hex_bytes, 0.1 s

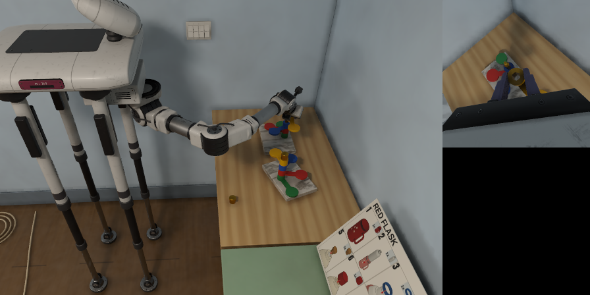R 323 928 1297, 29 75 59, 90 0 -45, 30. Base. Camera 1124, 0 65 76, 100 0 0

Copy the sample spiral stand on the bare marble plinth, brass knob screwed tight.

84E7B7854800800800FF7800800800
